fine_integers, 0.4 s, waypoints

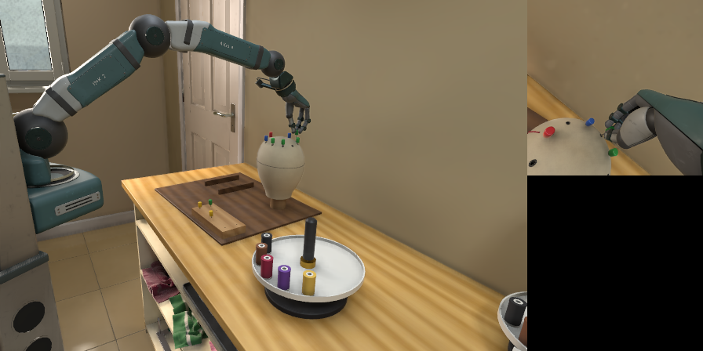R 679 -381 1086, 0 0 -100, 84 -54 0, 2, tips 15 39 124, 24 55 125, 6 57 125. Camera -417 -800 1308, 85 42 -32, 45 -89 3
67889,-38100,108560,-27554,-15086,49,221,1509,3862,12404,2369,5464,12533,618,5702,12475

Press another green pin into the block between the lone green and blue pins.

67710,-38153,106380,-27569,-15066,85,0,1622,5171,11909,2198,4756,12271,581,4925,12095
